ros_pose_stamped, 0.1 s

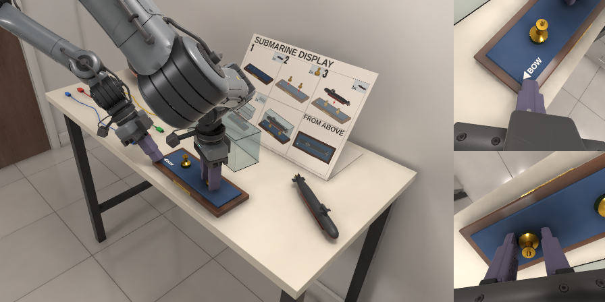R 290 -392 38, 0 0 -100, 63 78 0, 34. L 318 -212 34, 8 -57 -82, -99 -14 0, 0. Base. Camera -362 -735 636, 75 34 -57, 43 -90 2
right_pose: {position: {x: 0.2898, y: -0.3921, z: 0.0379}, orientation: {x: -0.332, y: -0.943, z: 0.000, w: 0.000}}
right_gripper: {position: 0.0343}
left_pose: {position: {x: 0.3177, y: -0.2115, z: 0.0338}, orientation: {x: 0.720, y: -0.624, z: 0.230, w: 0.199}}
left_gripper: {position: 0.0000}
base: {forward: 0.0000, left: 0.0000, turn_left: 0.000}

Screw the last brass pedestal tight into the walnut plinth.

right_pose: {position: {x: 0.2894, y: -0.3932, z: 0.0381}, orientation: {x: -0.331, y: -0.944, z: 0.000, w: 0.000}}
right_gripper: {position: 0.0403}
left_pose: {position: {x: 0.3174, y: -0.2116, z: 0.0279}, orientation: {x: 0.721, y: -0.623, z: 0.229, w: 0.198}}
base: {forward: -0.0001, left: -0.0001, turn_left: 0.000}
